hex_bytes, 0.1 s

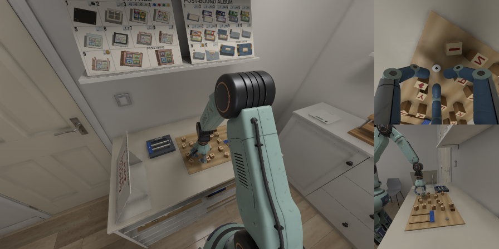R 86 675 461, -1 100 0, -29 -1 96, 30, tips 0 -23 133, 20 12 132, -20 12 132. Base. Camera 722, 0 65 76, 100 0 0

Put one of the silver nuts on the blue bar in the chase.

80380782D800800800C8F800800800800800800800800800800800800
